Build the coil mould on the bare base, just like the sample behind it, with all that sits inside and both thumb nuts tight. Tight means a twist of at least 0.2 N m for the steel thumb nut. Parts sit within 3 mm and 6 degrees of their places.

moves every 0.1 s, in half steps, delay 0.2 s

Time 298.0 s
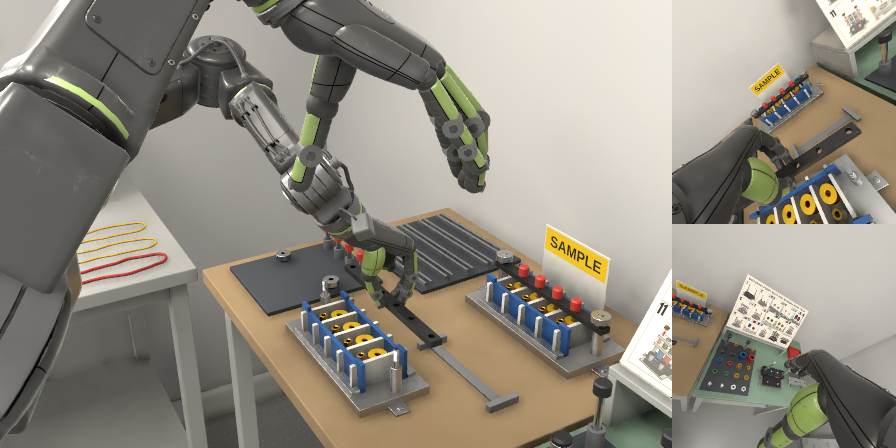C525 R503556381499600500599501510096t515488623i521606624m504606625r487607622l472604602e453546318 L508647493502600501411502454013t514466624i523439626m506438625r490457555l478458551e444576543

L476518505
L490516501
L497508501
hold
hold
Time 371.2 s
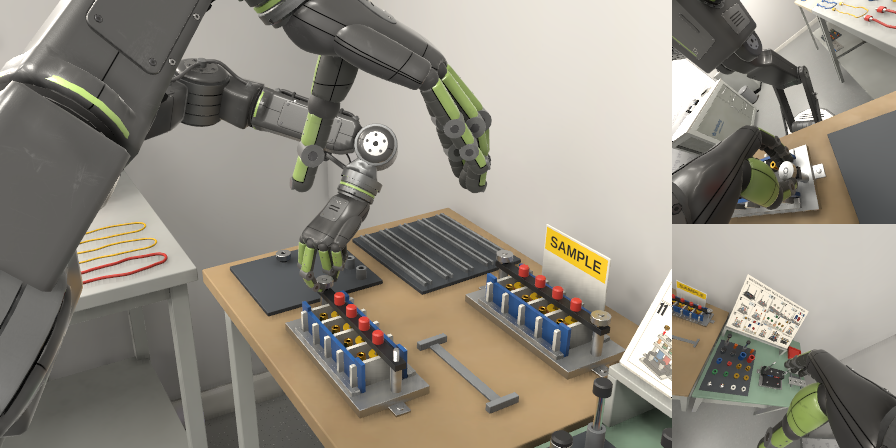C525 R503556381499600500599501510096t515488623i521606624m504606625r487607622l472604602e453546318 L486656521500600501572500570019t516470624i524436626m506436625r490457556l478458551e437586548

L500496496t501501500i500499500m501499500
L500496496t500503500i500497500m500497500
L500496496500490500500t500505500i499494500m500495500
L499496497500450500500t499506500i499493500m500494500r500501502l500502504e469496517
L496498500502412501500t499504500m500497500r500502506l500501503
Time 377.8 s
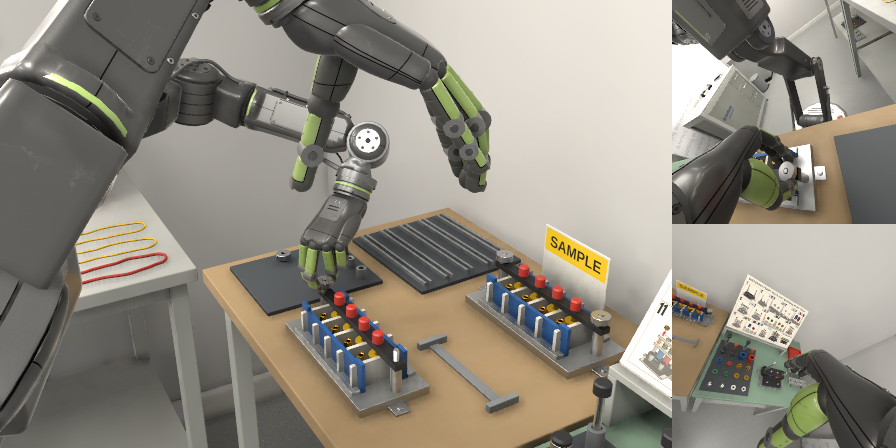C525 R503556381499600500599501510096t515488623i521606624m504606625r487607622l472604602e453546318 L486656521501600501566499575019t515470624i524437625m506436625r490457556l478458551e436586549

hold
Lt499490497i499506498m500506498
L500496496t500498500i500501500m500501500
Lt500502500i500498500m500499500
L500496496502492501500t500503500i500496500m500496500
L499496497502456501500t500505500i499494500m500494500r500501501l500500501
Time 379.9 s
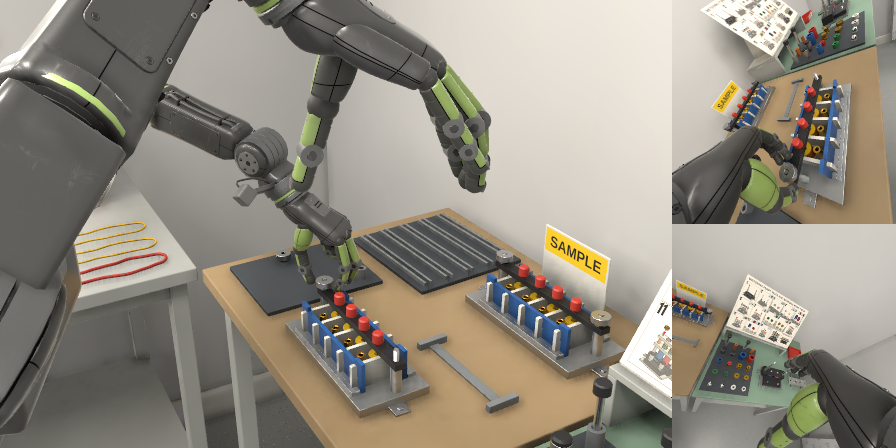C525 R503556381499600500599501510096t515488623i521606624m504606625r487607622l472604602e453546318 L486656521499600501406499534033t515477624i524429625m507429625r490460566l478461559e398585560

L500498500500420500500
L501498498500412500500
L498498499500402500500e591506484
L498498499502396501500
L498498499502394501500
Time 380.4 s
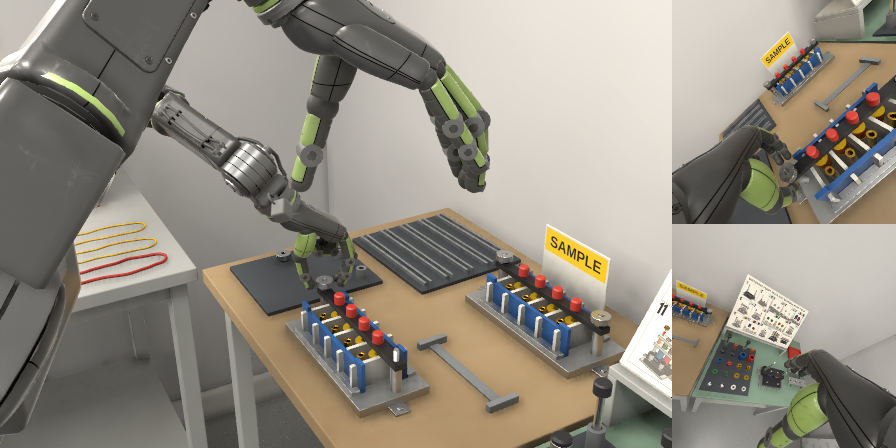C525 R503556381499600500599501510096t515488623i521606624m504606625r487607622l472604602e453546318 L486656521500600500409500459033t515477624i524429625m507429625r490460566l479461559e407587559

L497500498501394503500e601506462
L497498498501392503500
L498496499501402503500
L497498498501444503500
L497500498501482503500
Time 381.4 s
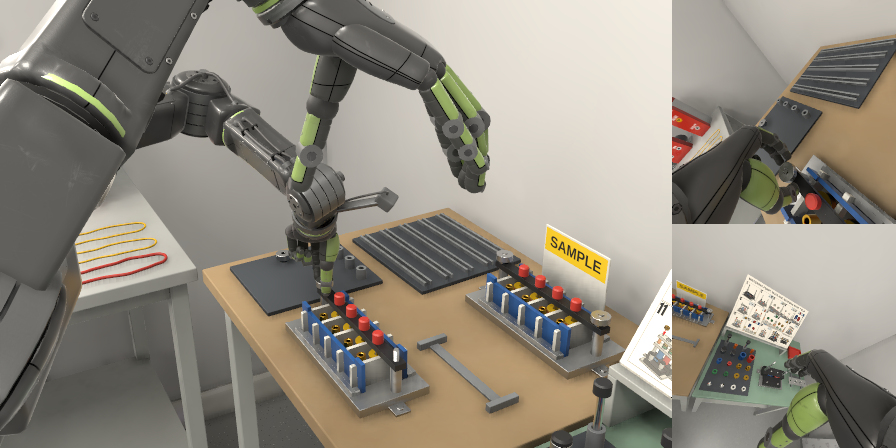C525 R503556381499600500599501510096t515488623i521606624m504606625r487607622l472604602e453546318 L486656521500600501511501401031t515476624i524430625m506430625r490460566l479461559e437591548

Lt500495498i500502499m500502499
Lt501489497i499504499m500505498r500499498l500500498
Lt501482494i499507497m499508496r500500497
Lt501484496i499506498m499507497r500500497l501500497
L497496501500510500500t501488497i499504499m500506498r500500497
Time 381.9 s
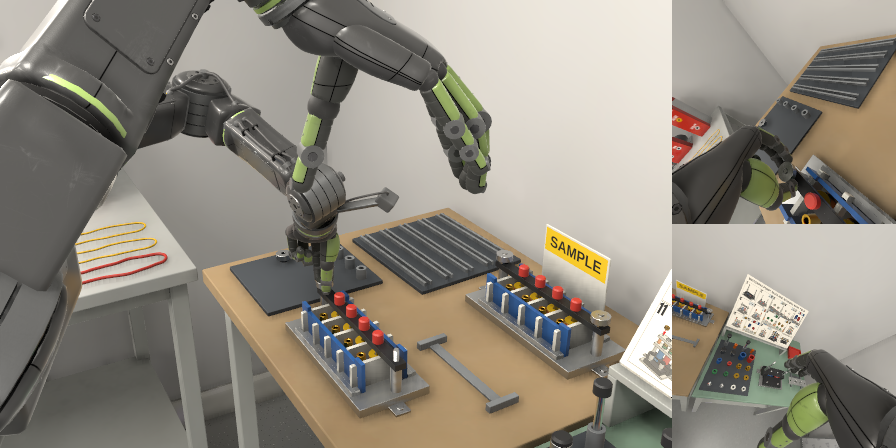C525 R503556381499600500599501510096t515488623i521606624m504606625r487607622l472604602e453546318 L486656521500600501511501401021t515472624i524436625m507435625r490460566l478461559e438591548

L499496502500550500500r500500497l501499498
L499496502500588500500t500488497r500500497l501499498e444482532
L497496501501602498500r500500497l500500498
L499498502499606497500t500486496i500505498l500500498
L499496502498606499500t500484495i500506498m499507497r500499497l500500498
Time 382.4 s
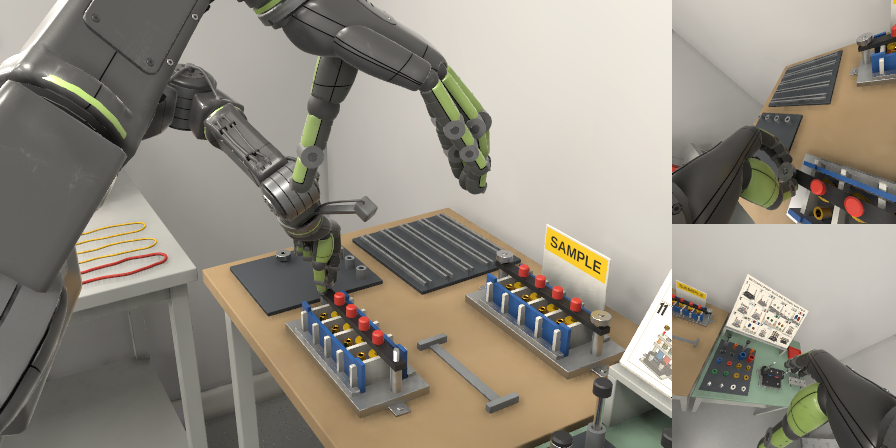C525 R503556381499600500599501510096t515488623i521606624m504606625r487607622l472604602e453546318 L486656520500600501466501406020t516471624i523436625m507436625r490460561l479460555e431589551

L499496502500604500500t500482495i499507498m499508497l500499498
L500496500501598498500
L500496500499590497500r500499499l500499499
L500496500498580499500l500499499
L500494500498570499500
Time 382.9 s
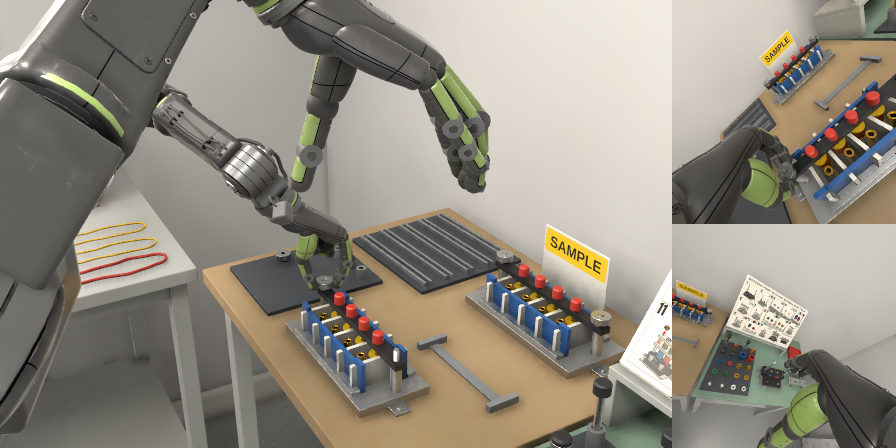C525 R503556381499600500599501510096t515488623i521606624m504606625r487607622l472604602e453546318 L486656520499600502403499474020t516471624i523436625m506436625r490459557l478459552e406586559

L502494501498564496500r499499499
L502494501498562496500
L502494501499562497500
L502494501498562499500
L503494499498564499500
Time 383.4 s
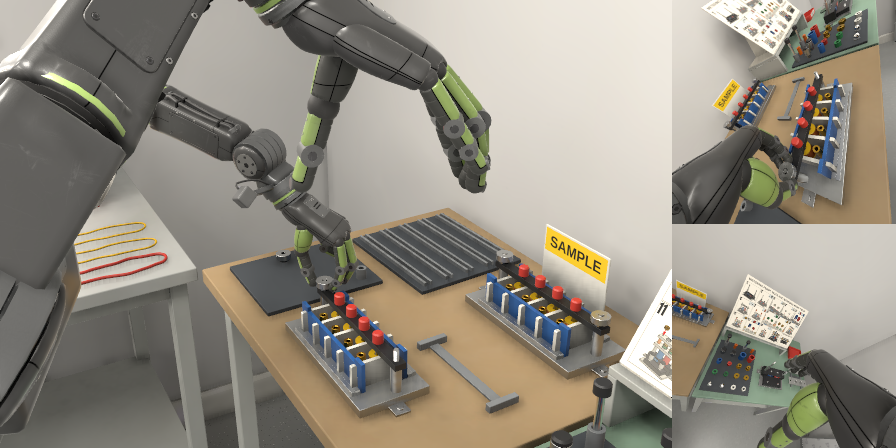C525 R503556381499600500599501510096t515488623i521606624m504606625r487607622l472604602e453546318 L486657521499600501407499537020t516471624i523436625m506436625r490458556l478458551e398585560

L503494499498570499500t498483494r500499500e538496499
L503492499499574497500
L504492498499580497500
L504492498498592499500e577502488
L504492498500602500500e594500479
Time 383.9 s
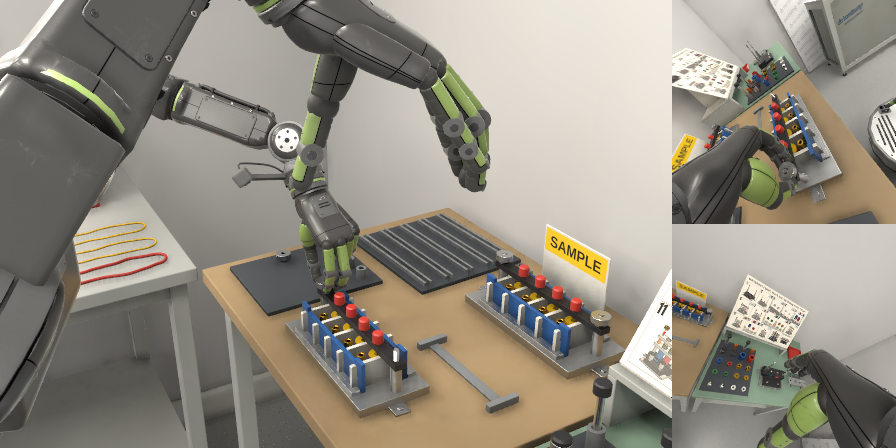C525 R503556381499600500599501510096t515488623i521606624m504606625r487607622l472604602e453545318 L486657521500600501449499586020t516471624i523436625m506436625r490457556l478458551e405585559

L504492498500606500500e599502470
L502492497498606499500e595502466
L503494495498608499500
L501494494500596500500t497484495
L500492496500558500500
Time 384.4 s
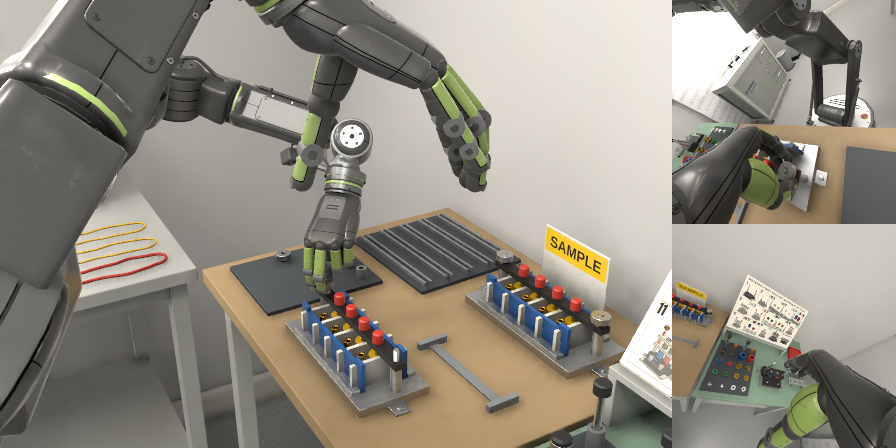C525 R503556381499600500599501510096t515488623i521606624m504606625r487607622l472604602e453546318 L486657521500600501543499590020t516470624i523436625m506436625r490457556l478458551e428586553

hold
hold
hold
L501494494t498489497i500505499m500506498
Lt500497499i500502499m500502499
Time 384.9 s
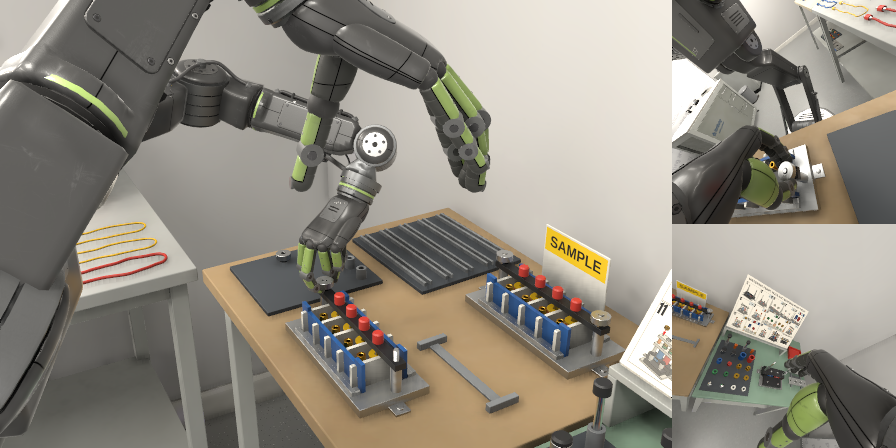C525 R503556381499600500599501510096t515488623i521606624m504606625r487607622l472604602e453546318 L486656521500600500572499570020t515470624i523436625m506435625r490457556l478458551e437587548

Lt500501500i500499500m500499500
L500494496500492500500t500503500i499496500m500497500
L500496496500456500500t500504500i499495500m500495500
L499498497500416500500i500496500e445494530
L497496501500396500500t500503500i500499500m500497500r500501501l500501501
L496496500500392500500i500499500r500500503l500500503
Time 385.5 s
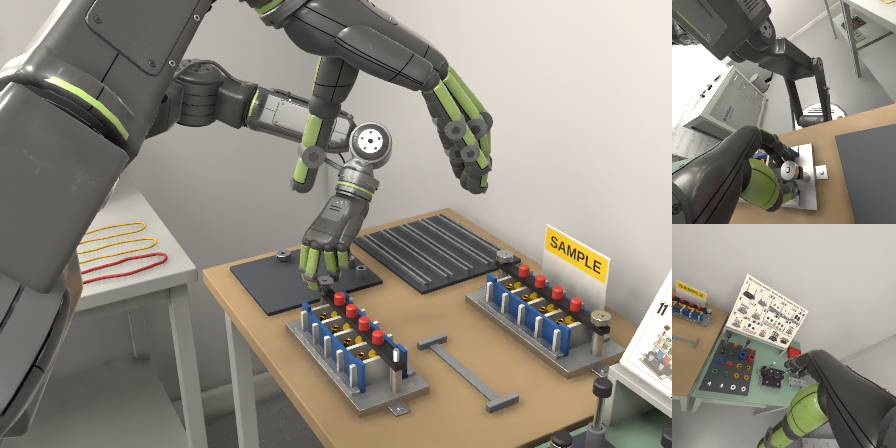C525 R504556381499600500599501510096t515488623i521606624m504606625r487607622l472604602e453546318 L487656521500600501554499584028t515474624i523431625m506431626r490457556l478458551e435587550

L496498500500394500500r500500504l500501504
L498496499498396499500i501499500r500501503l501503504
L498496499498404499500r500503504l501503504e423490517
L498498499500414500500r500502505
L499498497500422500500
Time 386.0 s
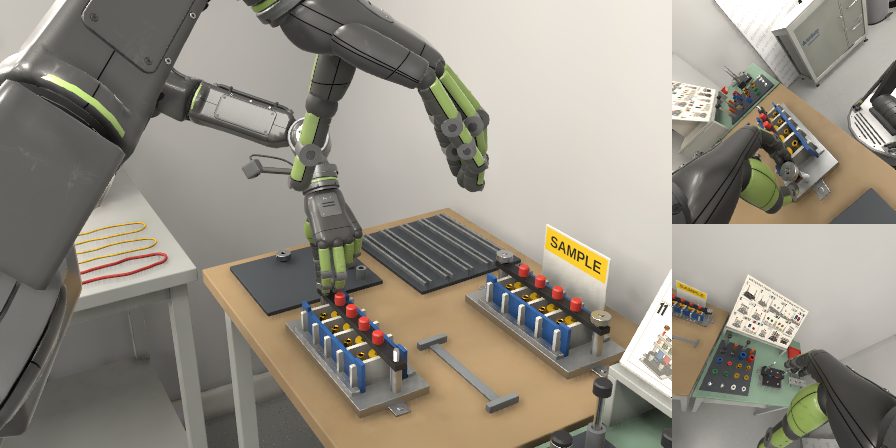C525 R503556381499600500599501510096t515488623i521606624m504606625r487607622l472604602e453546318 L486656521500600502467499595032t515477624i523429625m506429626r490458560l478460555e412586558

L497500498498432499500l500500502
L497496498498438499500r500500502
L497498498500438500500r500500501
L499498497500438500500l501499501
L498498499500438500500
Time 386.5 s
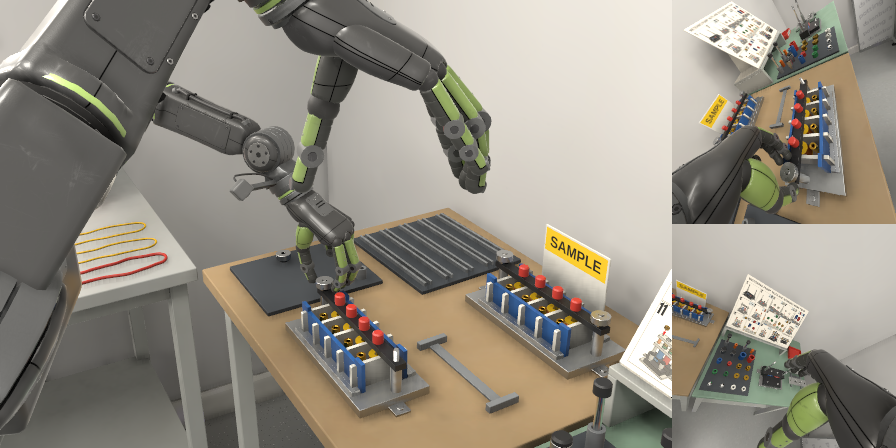C525 R503556381499600500599501510096t515488623i521606624m504606625r487607622l472604602e453546318 L486656521500600501411499545032t515477624i524429625m506429626r490460566l478462559e399585560

L498498499502438501500
L500498500502432501500
L500498500501420498500
L498498499501412498500
L498498499500404500500
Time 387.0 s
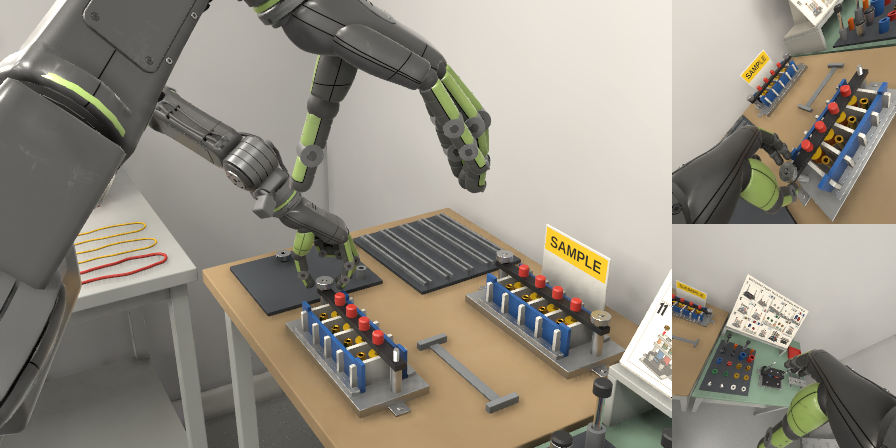C525 R503556381499600500599501510096t515488623i521606624m504606625r487607622l472604602e453546318 L486656521499600501401499485032t515477624i524429625m506429626r490460566l479461560e401585560

L499498497500396500500
L499500497502394501500e609510469
L498500499501394503500
L498498499501394503500e593510457
L497498498501400503500
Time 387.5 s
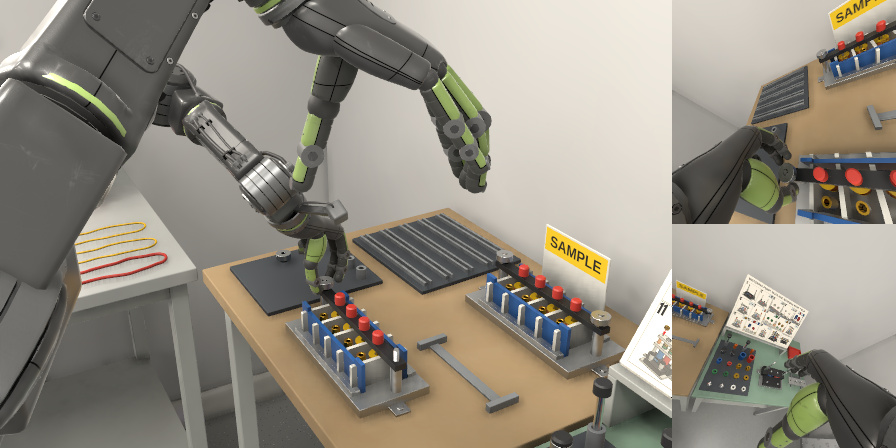C525 R503556381499600500599501510096t515488623i521606624m504606625r487607622l472604602e453546318 L487656521501600500446501416032t515477624i524429625m506429626r490460566l479461560e423588555

L497496498501438503500
L497498498501478503500
hold
Lt500496500i500504500m500506500
hold
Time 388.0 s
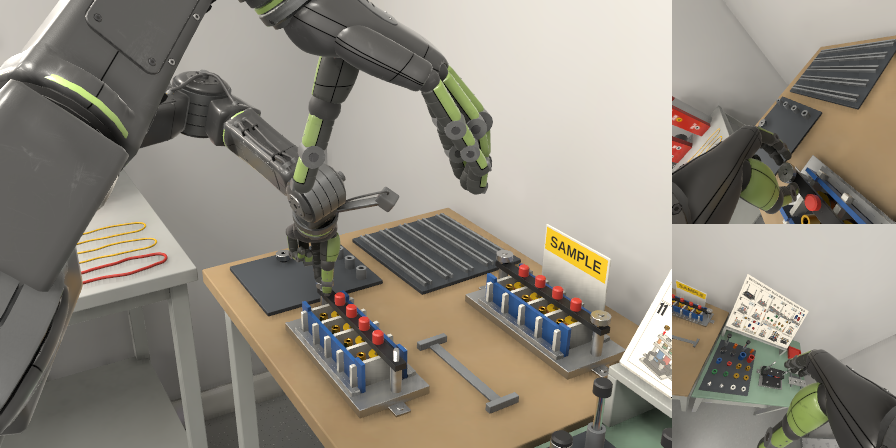C525 R503556381499600500599501510096t515488623i521606624m504606625r487607622l472604602e453546318 L487656521501600501511501401032t515477624i524429625m506429626r490460566l479461560e437591548

Lt500496500i500504500m500506499
Lt500497500i500505500m500504499
Lt500499500m500501500
Lt500497499i499500499m500502499
Lt501491498i499502499m500505498r500500498l500500498
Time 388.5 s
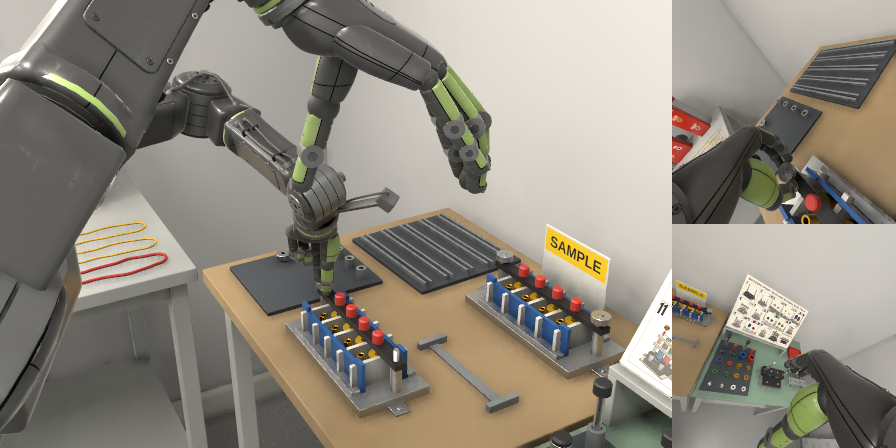C525 R503556381499600500599501510096t515488623i521606624m504606625r487607622l472604602e453546318 L487656521500600501511501401022t515473624i524435625m506435625r490460566l479461560e438591548

Lt501488497i499503499m500506498r500500497
L497498501500508500500i499504499m500506498r500500497l501500497
L497498501500544500500t501489497i499505499m500507498r500500497
L497498501500584500500r500500497l501500497e447482531
L497498501500602500500t500489497r500500497
L499498502498606499500t500487497i500504499r500500497l500500498
L500498500498606499500t499485496i500505499m500507497r500499497l500500498
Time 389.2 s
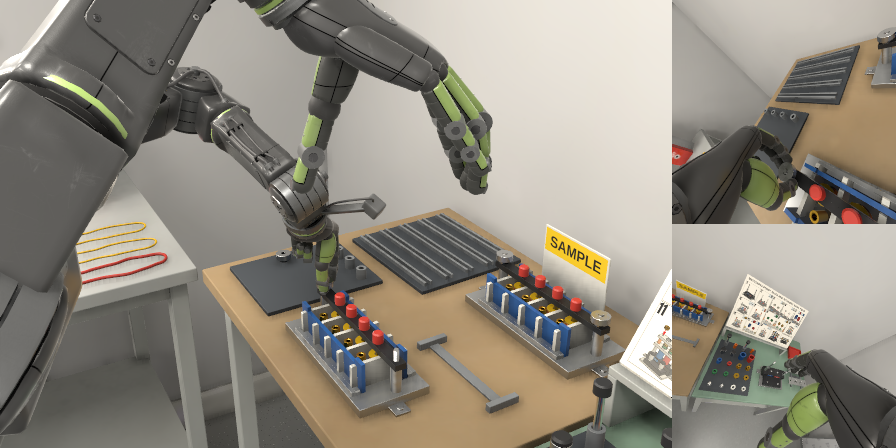C525 R503556381499600500599501510096t515488623i521606624m504606625r487607622l472604602e453546318 L486656521500600501478501402020t516471624i523437625m506436625r490460562l479461556e432589551

L500498500499604497500t500483495i500506498m500508497l500500498
L500498500499598497500i499506498r500499498l500499498
L500496500498590499500t500482495
L500496500498580499500r500499499
L500496500499570497500
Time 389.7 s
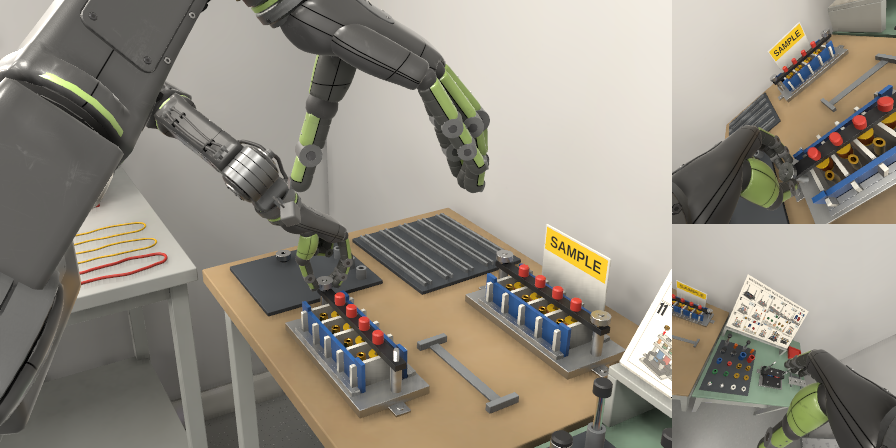C525 R503556381499600500599501510096t515488623i521606624m504606625r487607622l472604602e453546318 L486656521499600501410500457019t516471624i524437625m506437625r490459558l479461553e406586559

L500496500499564497500r499499499l500499499
L500496500498562499500
L500496500498560499500
L503496499498562499500
L503496499498562499500t499483494r500499499
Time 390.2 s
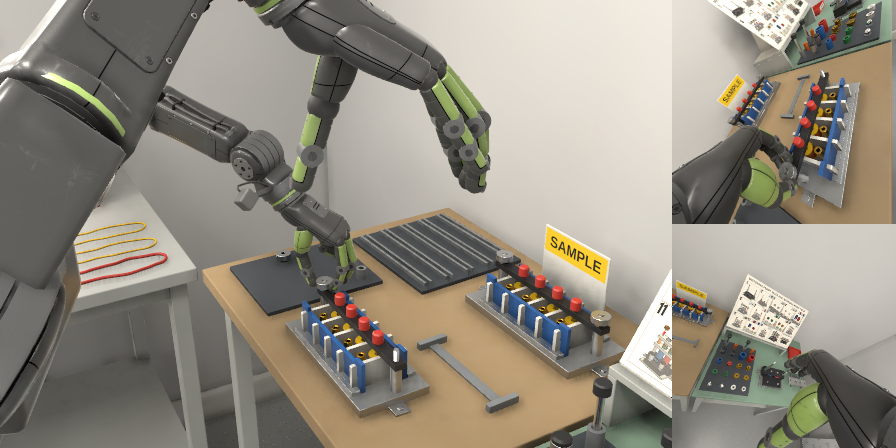C525 R503556381499600500599501510096t515488623i521606624m504606625r487607622l472604602e453546318 L486657521500600502403499526019t516471624i524437625m506437625r490458557l478459551e398585560

Re498500499 L503494499500566500500e536496498
L501494498500574500500
L504494498498580499500t497484495
L502494497497590501500
L502494497499600502500e588502480
